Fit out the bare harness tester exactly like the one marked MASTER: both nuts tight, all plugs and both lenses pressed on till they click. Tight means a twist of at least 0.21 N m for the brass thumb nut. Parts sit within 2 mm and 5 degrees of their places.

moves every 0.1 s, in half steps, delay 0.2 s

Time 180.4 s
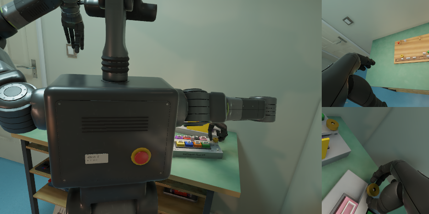C520 R580630505500600500598500522030t514524624i524570626m507570625r490540566l479539559e596560435 L418525467500600500523500403096t515512623i521394624m504394625r487393622l472396602e360518423

R499496497501390503500
R501496498501396503500
R501496498501410503500
R502496501502428501500
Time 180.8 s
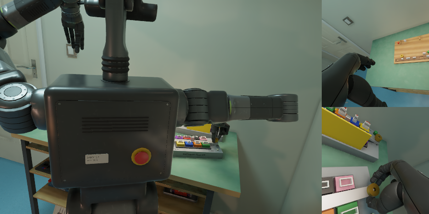C520 R580630504501600499552500585030t514524624i524570626m507570625r490540566l479539559e603553419 L418525467500600500523500403096t515512623i521394624m504394625r487393622l472396602e360518423

R502498501502440501500
R502498501500442500500
R502496501500442500500
R501496503500442500500
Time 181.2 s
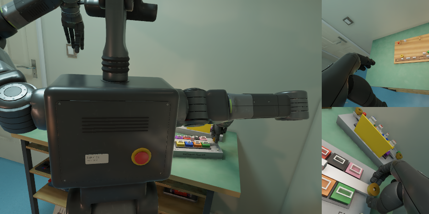C520 R580630504501600500500500600030t514524624i524570626m507570625r490540566l479539559e604548413 L418525467500600500523500403096t515512623i521394624m504394625r487393622l472396602e360519423

R499496502502444501500
R497498501500444500500
R498498499500438500500
R497498501500426500500
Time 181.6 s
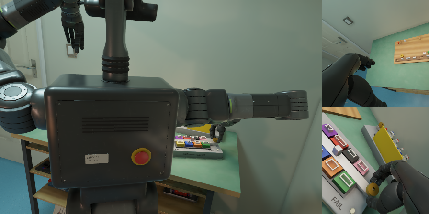C520 R580630504501600500463501593030t514524624i524570626m507570625r490540566l479539559e604549414 L418525467500600500523500403096t515512623i521394624m504394625r487393622l472396602e360519423

R497498501499416502500
R496498501499404502500
R497496501500392500500e468536584
R497496501500384500500
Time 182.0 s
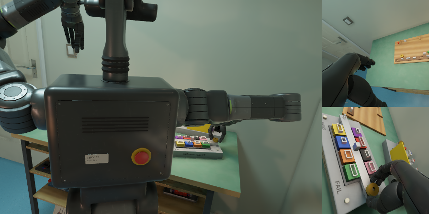C520 R580630504501600500424501565030t514524624i524570626m507570625r490540566l479539559e602553420 L418525467500600500523500403096t515512623i521394624m504394625r487393622l472396602e360519423

R497496501500382500500
R498500499498380499500
R498498499499382497500t501501500i500499500
R498498499499398497500i500498500m500498500
